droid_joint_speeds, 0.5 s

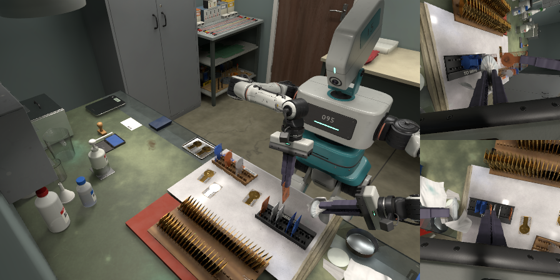R joints 114 14 -87 88 103 -88 73, 472 22 234, 21 15 -97, 6 -99 -14, 1. L joints 82 73 -77 110 135 -56 33, 447 156 189, 15 -84 -53, 7 -52 85, 10. Torso joints 251. Base. Camera 1140 313 942, -57 -55 -60, -68 73 -3

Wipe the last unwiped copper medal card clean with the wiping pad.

[-0.02, 0.68, 0.16, 0.29, 0.17, -0.03, -0.41, 1.00, -0.34, -0.37, 0.16, -0.40, 0.49, 0.10, -0.69, 1.00, -0.001, 0.000, 0.000, 0.000]
